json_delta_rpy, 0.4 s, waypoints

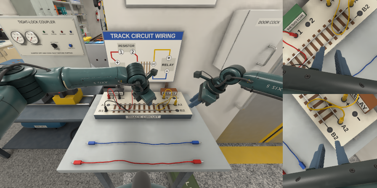R 524 -255 957, 30 32 -90, 89 -43 15, 26. L 522 -30 970, 40 -23 -89, -79 -58 -20, 26. Base. Head 0 37. Camera 116 0 1318, 80 0 -60, 0 -100 0

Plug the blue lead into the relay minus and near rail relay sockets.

{"right": {"position": {"x": -69.3, "y": 6.0, "z": 2.8}, "rotation": {"roll": -21.0, "pitch": 9.5, "yaw": 6.0}}, "left": {"position": {"x": -80.8, "y": 98.1, "z": 2.9}, "rotation": {"roll": 20.4, "pitch": 13.1, "yaw": -8.3}}}
